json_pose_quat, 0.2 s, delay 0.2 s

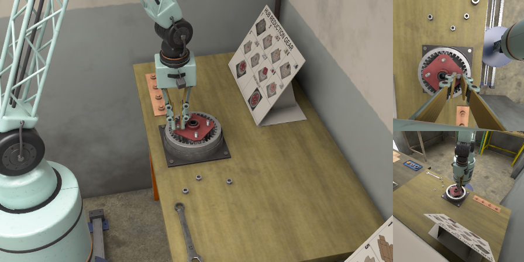R 210 -475 896, 0 0 -100, 9 100 0, 16. Camera -1043 -289 1938, 74 -15 -65, -20 -98 -1
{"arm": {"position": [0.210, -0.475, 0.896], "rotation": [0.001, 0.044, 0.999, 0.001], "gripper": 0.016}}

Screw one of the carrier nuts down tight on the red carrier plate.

{"arm": {"gripper": 0.031}}
